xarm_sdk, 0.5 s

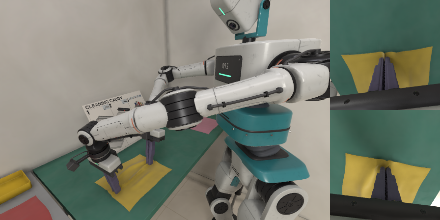R 457 -61 15, 11 14 -98, -76 65 0, 2. L 582 89 15, -12 -13 -98, 76 -64 -1, 2. Base. Camera 412 580 480, -6 -95 -32, -100 8 -5
right.set_servo_cartesian([457.0, -60.9, 15.3, 179.8, 10.2, -130.4])
right.set_gripper_position(15)
left.set_servo_cartesian([582.1, 89.5, 15.3, -179.5, 10.2, 50.0])
left.set_gripper_position(16)
base.move(0.0, 0.0, 0.0)

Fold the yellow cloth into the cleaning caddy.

right.set_servo_cartesian([459.2, -59.0, 113.5, 179.8, 10.2, -130.4])
right.set_gripper_position(14)
left.set_servo_cartesian([581.0, 88.7, 113.1, -179.9, 10.0, 49.9])
left.set_gripper_position(29)
base.move(-0.2, 0.0, 0.0)
